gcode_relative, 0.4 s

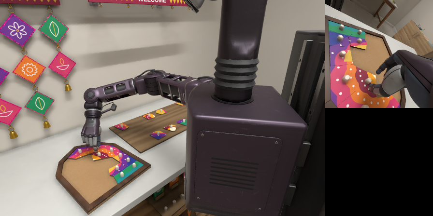R 503 -221 814, 0 3 -100, -29 96 3, 15, tips 12 20 104, 13 58 105, 6 37 62, -8 34 55, -18 33 50. Base. Camera 89 328 1255, 23 -88 -40, -97 -24 -3

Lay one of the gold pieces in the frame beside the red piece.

G91 G1 X16.9 Y-12.2 Z12.7 A0.3 B0.3 C0.0 S15.3
